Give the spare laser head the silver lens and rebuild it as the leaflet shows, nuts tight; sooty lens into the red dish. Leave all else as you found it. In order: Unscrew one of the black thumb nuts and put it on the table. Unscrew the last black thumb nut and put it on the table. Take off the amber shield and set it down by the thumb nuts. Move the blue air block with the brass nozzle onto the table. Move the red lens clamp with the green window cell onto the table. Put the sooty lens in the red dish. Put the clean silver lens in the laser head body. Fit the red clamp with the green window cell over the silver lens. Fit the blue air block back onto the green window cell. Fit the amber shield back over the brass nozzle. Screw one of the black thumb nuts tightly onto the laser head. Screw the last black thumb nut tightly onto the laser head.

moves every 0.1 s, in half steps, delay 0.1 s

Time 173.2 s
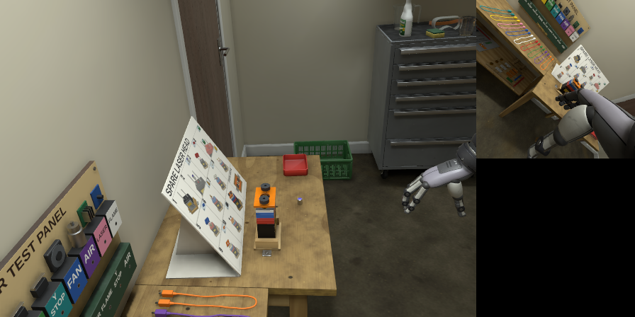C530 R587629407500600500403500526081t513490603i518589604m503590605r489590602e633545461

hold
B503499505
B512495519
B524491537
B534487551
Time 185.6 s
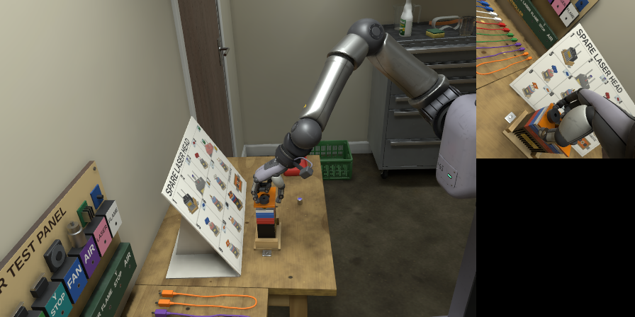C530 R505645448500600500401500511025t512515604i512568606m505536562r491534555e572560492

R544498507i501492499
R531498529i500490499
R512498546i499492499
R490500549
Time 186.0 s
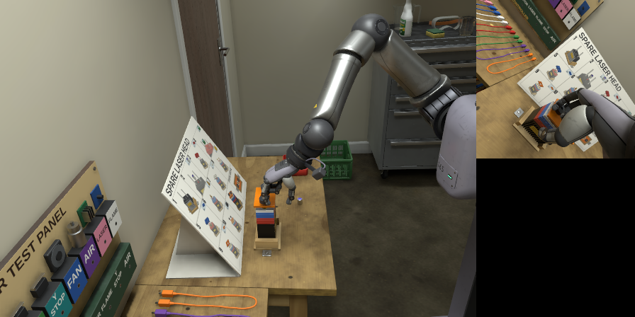C530 R511645447500600500401500510022t512515604i514563605m505536562r491534555e575558493

R470500538
R461502516i499503500
R462500491i499506501
R473500467i499508501
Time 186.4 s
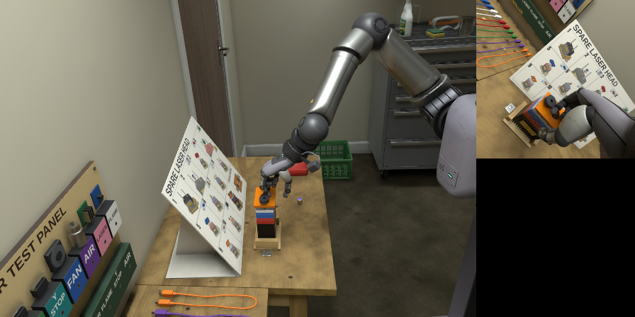C530 R508645454500600500401500511019t512515604i513556604m505536562r491534555e575558497

R491500451i499509501
R513500448i500506501e494502473
R532498458i501500501e505494482
R542498481i502495500e513488496
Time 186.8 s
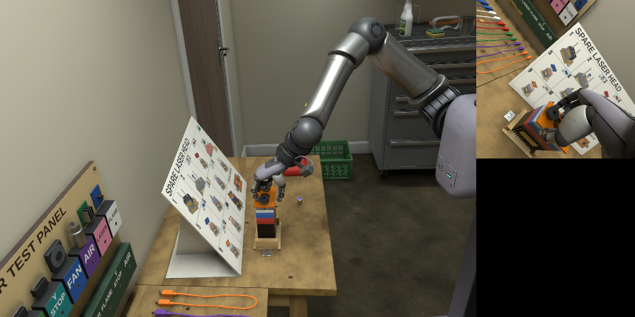C530 R505645449500600500401500512026t512515604i511570605m505536562r491534555e573560493

R542498505i502491500e518484511
R531498529i501489500
R512500546i499489499
R490500552i498492499
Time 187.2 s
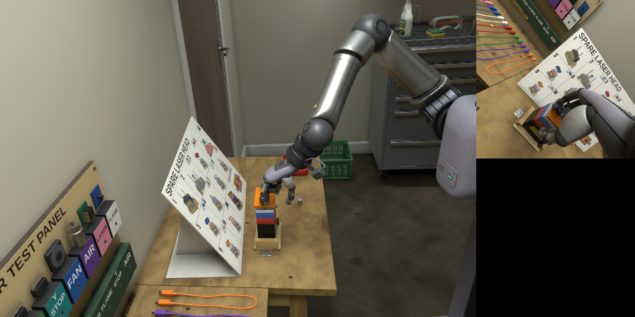C530 R511645447500600500401500510024t512515604i515567606m505536562r491534555e575558493

R471500542i498499500
R461502519i498504501
R462502491i498507501
R473502467i498509501
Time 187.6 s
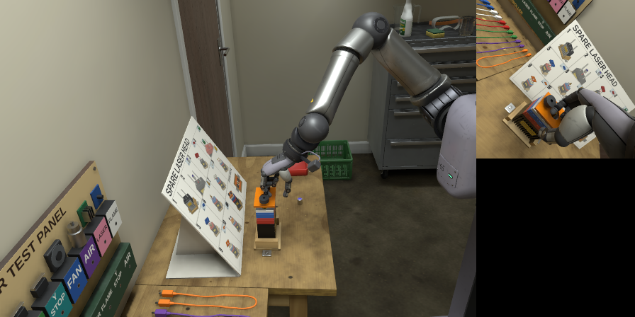C530 R508644454500600500401500511018t512515604i513555604m505536562r491534555e575558497

R491500451i499509501
R513498448i500505500
R532498458
R541498480i502495500e513488496
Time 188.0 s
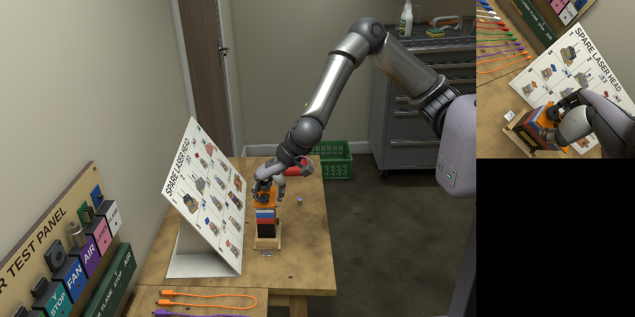C530 R505645449500600500401500512026t512515604i511570606m505536562r491534555e573560492

R542498505i502491500e516486512
R531498529i501488500e516488526
R512498546i499488499e512494532
R490500552i498491499e504502531
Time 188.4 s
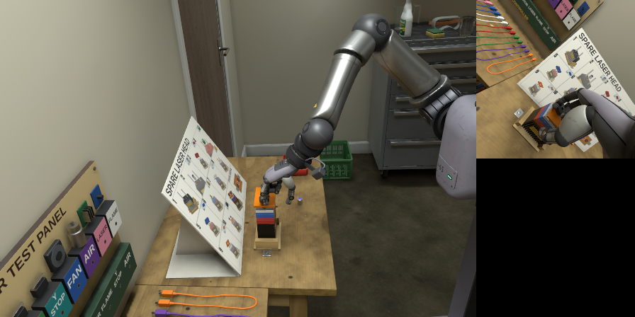C530 R511644447500600500401500510025t512515604i515567606m505536562r491534555e575558493

R471500542
R458502516i498503500
R453502486i498507501
R459502469i498509501
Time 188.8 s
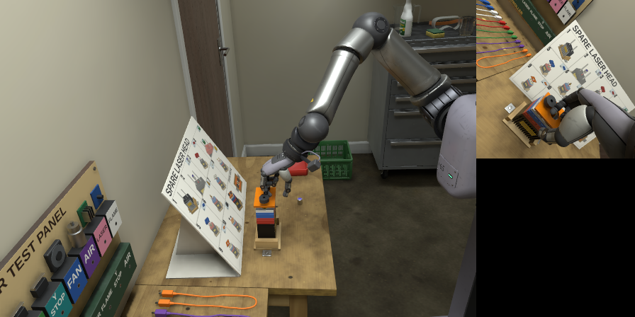C530 R508644454500600500401500511018t512515604i513554604m505536562r491534555e575558497

Ri499510501
Ri500505500
R499498493i500502500
Ri501499500
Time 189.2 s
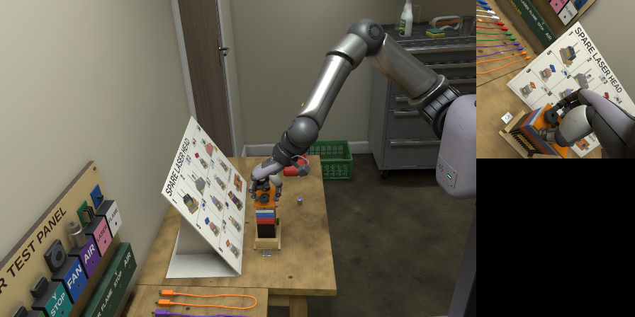C530 R503645450501600500401500511023t512515604i512565605m506536562r491534555e572561494

hold
hold
hold
R512498487
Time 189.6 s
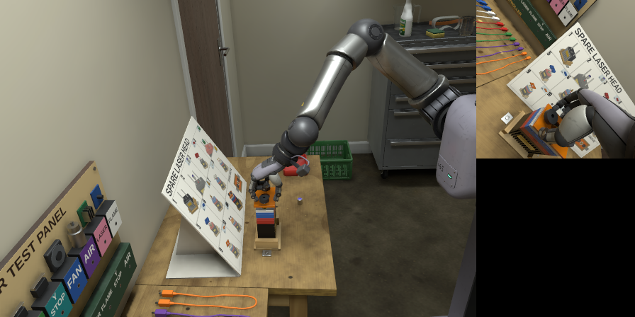C530 R503645450500600500401500511023t512515604i513564605m505536562r491534555e572561494

R525498474
R537498469
R544500477i500497500
R544498498i500495500e517484507
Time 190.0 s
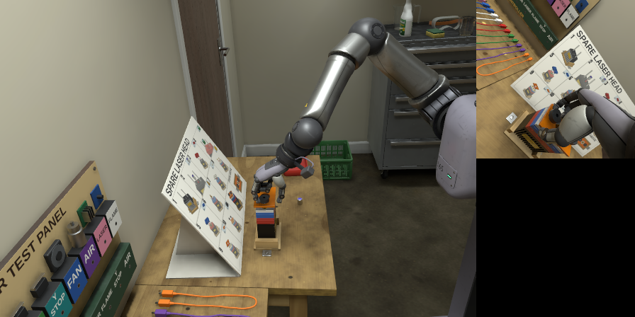C530 R506644447500600500401500511025t512515604i513568605m505536562r491534555e573560492

R539498519i500493500e517486519
R521498538i499492500e514492531
R500500551e508498533
R479500546500502500500e498506528
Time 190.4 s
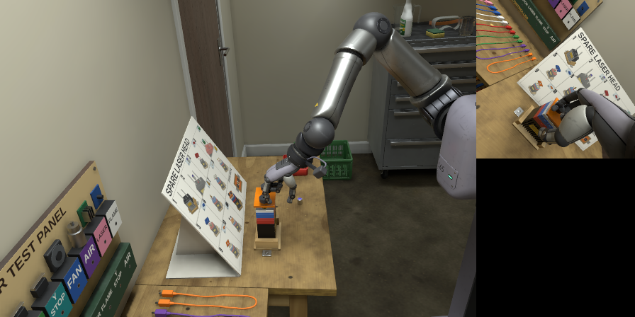C530 R512644448500600500401500510021t512515604i514561605m505536562r491534555e576557493

R463502531i499503500
R459502505i499506500
R464502481i499508500
R481500461i499509501
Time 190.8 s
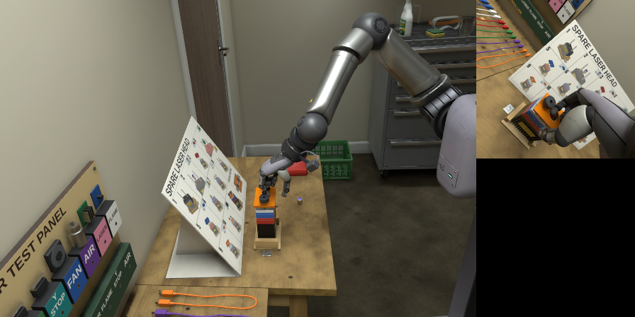C530 R508644454500600500401500511019t512515604i513556605m505536562r491534555e575559497

R501500450i500507501
R522498453
R539498468i502497500
R543498494i502493500
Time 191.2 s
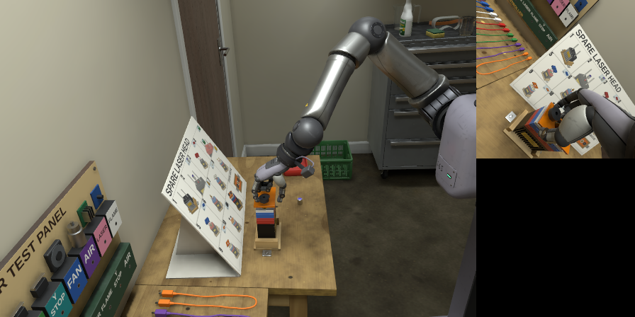C530 R506644448500600500401500512026t512515604i511571605m505536562r491534555e573559492

R537498518i501491500e517486519
R521498538i500490499e512492532
R499500550i499495499e508500536
R478502544e498508528
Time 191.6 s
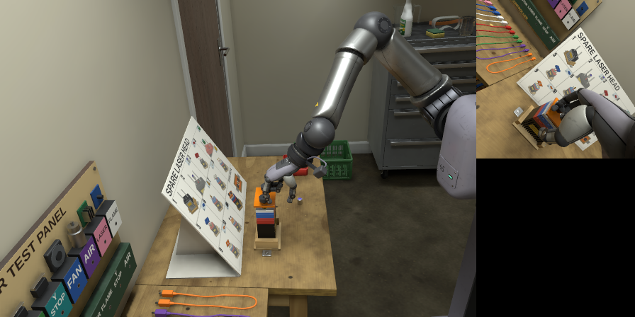C530 R512644448500600500401500511022t512515604i514561605m505536562r491534555e576557493

R463502531i499503500
R458502516i498505501
R459500505i499503501
R465498485t500504500i500497500m500500499
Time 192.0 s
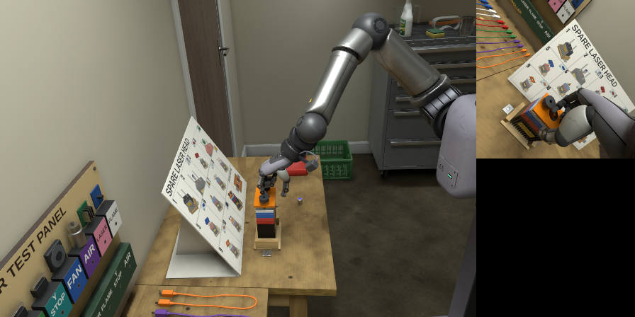C530 R507644455500600500401500511021t512515604i513560605m505536562r491534555e575559497

R475496469t500502500i501500500m500501500
R485496468i500501500
Rm500500501
hold
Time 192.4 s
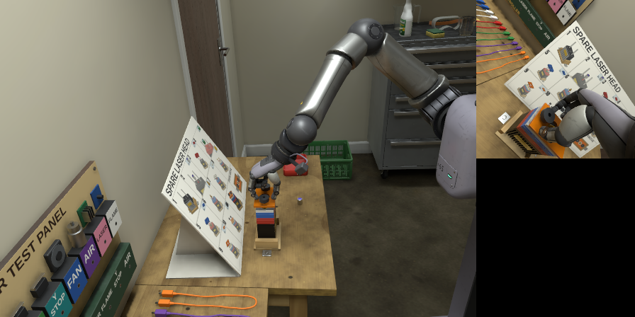C530 R502644451500600500401500511019t512517604i513561605m506537562r491534555e572561494

Rt500504500i500496500
Rt500505500
Ri500495500
Rt500504500i500496500
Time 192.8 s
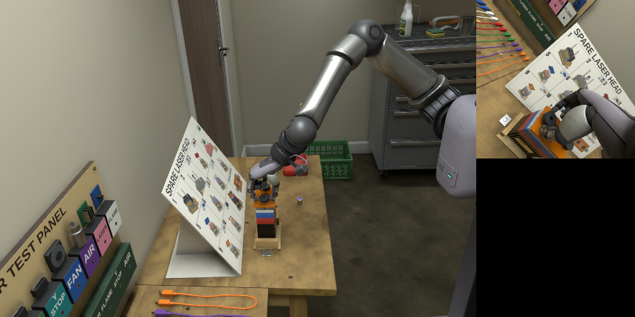C530 R502644450500600500401500511016t513520604i513559605m506536563r491534555e572561493

Rt500504500i500496500
Rt500499500
Rt501503499i501496499m500500499
Rt501508498i502492498m500500498r500500498
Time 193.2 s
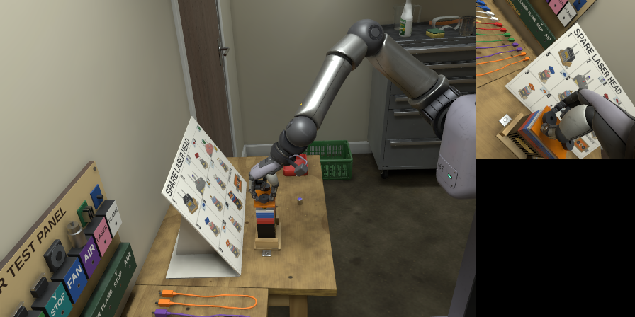C530 R502644450500600500401500511012t512522605i512556605m506536563r491534555e572561493

Rt501512497i501490497m500500497
R501496499m500500497r500500498
R501494499i501490497m500500497r500500498
R501488499m500500497r500500498
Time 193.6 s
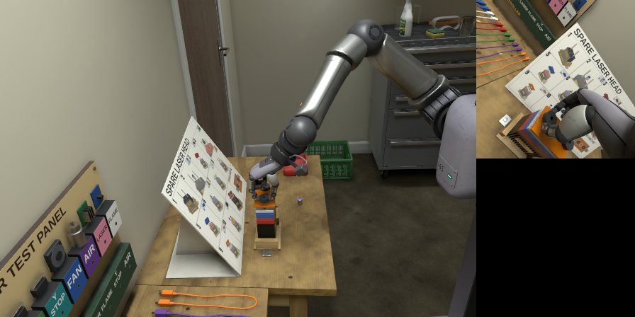C530 R502644450500600500401500511010t513523604i513555605m506537560r491534554e572561493

R501484499r500500498
Rm500500497r500500498
hold
Rt501511497m500500497r500500498
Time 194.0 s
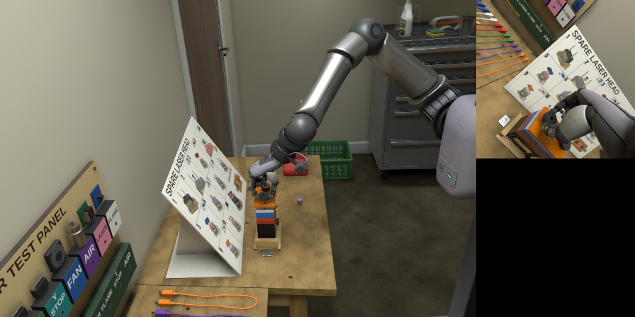C530 R502642450500600500401500511010t513523604i513555605m506537557r491534551e572560494

hold
Rm500501498r500501498
hold
R510494499
R526488496r500501498
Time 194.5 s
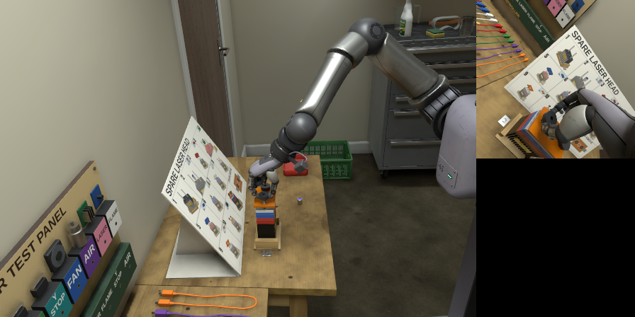C530 R502642450500600500401500511011t513523604i513555605m506538553r491535548e572560494

R551488492e525476507
R583496488e537468505
R603520486e536468495
R610548485e527474479
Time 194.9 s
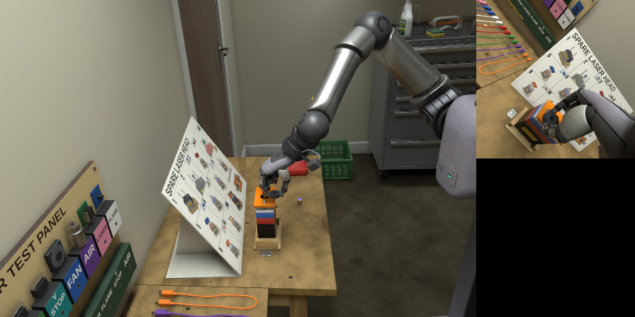C530 R511641449500600500401500511011t513523604i513555605m506538553r491536547e576557494

R598578487e505492466
R574602490e477516459
R550618493e450542459
R529628496
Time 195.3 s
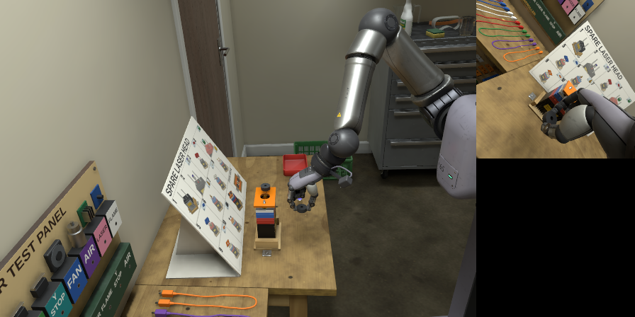C530 R526654447500600500401500511011t513523604i513555605m506538553r491536547e578555490

R514622498
R506608497
R501584499
R501558499
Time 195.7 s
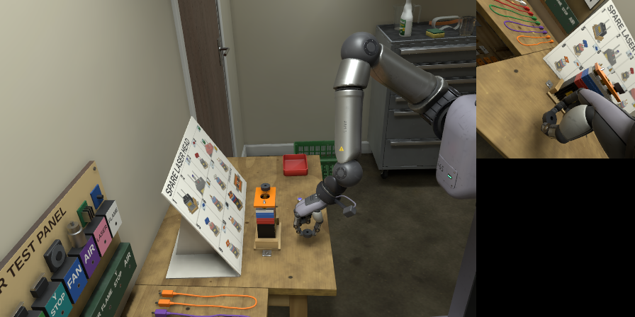C530 R529674447500600500401500511011t513523604i513555605m506538553r491536547e567566484

R501534499
hold
hold
hold
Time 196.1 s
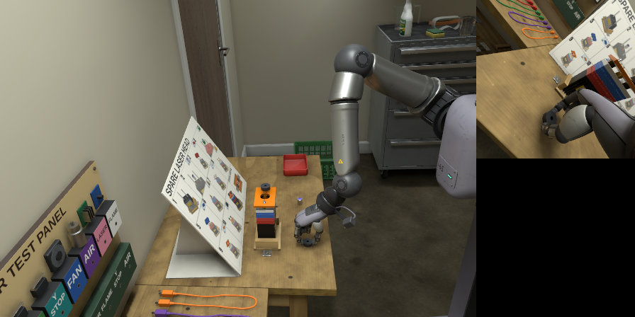C530 R529680447500600500401500511011t513523604i513555605m506538553r491536547e562573482

hold
Rt501505499i501495499
R500498500t500499500i500499500
R500496500t500498500i500501500
R500494500t500498500i500503500
R501490499t500497500i500504500
R501484499t500496500i500505500m500499502r500499502
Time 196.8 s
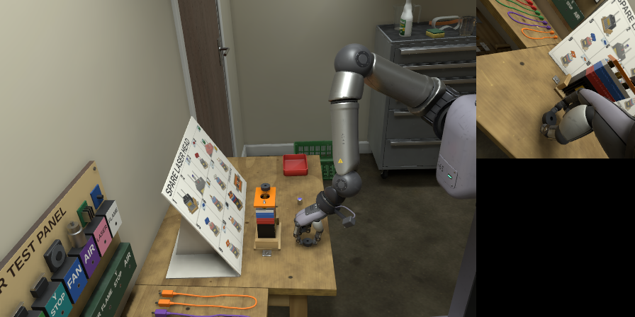C530 R528680447500600500401500511014t513521604i513557605m506538553r491536547e563572483

R501470499500506500500t500496500i500504500m500500505r500498505
R500454500500514500500t500496500i500504500m500500505r500498507
R497434503500526500500m500500505
R491420505500536500500m500500504r500500504
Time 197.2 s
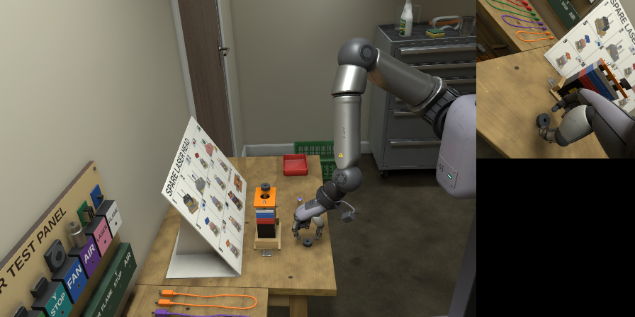C530 R528675447500600500401500516021t512516604i513563605m506537558r491534552e565569483

R487412509501544501500m500499504
R481410512500548500500
R476412516500548500500
R473414518500548500500
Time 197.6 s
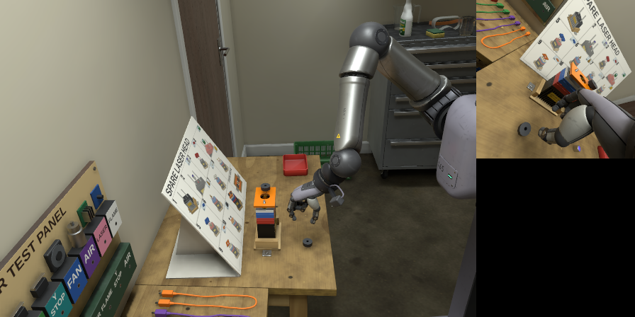C530 R526660449499600500408500540022t512515604i513564605m506536562r491534555e571561483

R469416522501548499500e520480517
R466418525501548499500e513488515
R462420526500548500500e506494513
R459424529500548500500
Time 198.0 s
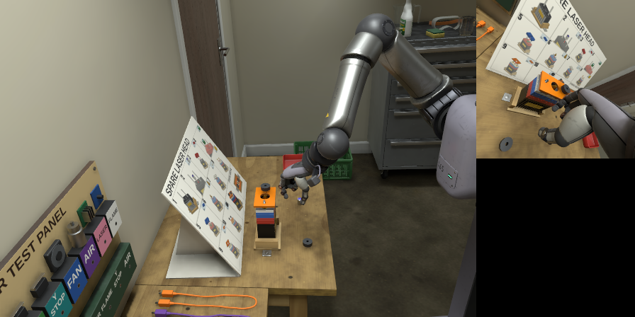C530 R520646453500600500423500564022t512515604i513564605m506536562r491534555e575557486

R456426532500548500500
R451432533500548500500
R445440538500546500500
R444454539500546500500
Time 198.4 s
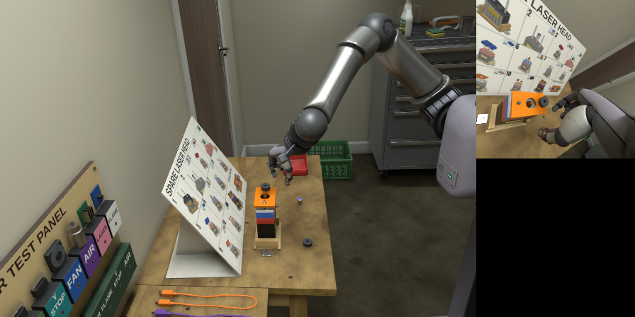C530 R512634458500600500444500583022t512515604i513564605m506536562r491534555e575557486

R451484536500542500500
R462518526501538501500
R476554516503526500500e464542487
R490576507
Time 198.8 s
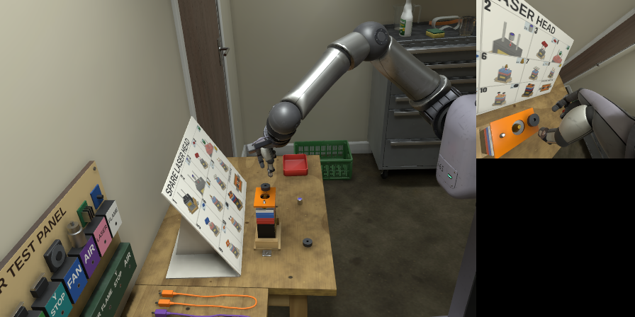C530 R504632464500600500466500594022t512515604i513564605m506536562r491534555e571561484

R499574501
R501556499
R503532497
hold
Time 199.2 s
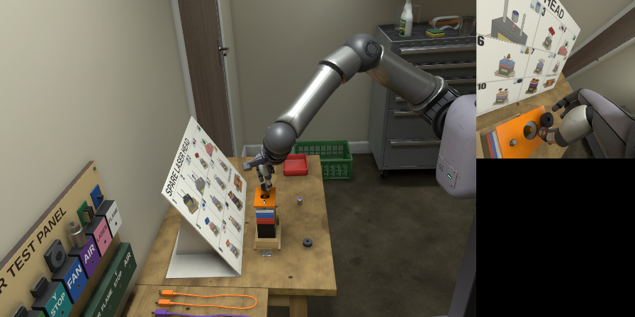C530 R503644465500600501470500595022t512515604i513564605m506536562r491534555e567567482

hold
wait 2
Rt500505500i500495500
hold
hold
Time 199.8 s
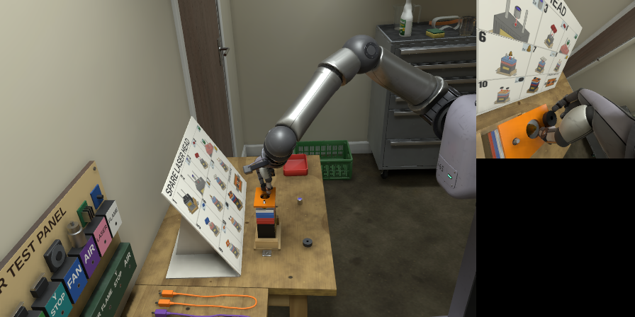C530 R503645465500600501469500595021t513516604i513563605m506536562r491534555e566567481

Rt500504500i500495500
hold
Rt500503500i500495500
Rt500503500i500501500
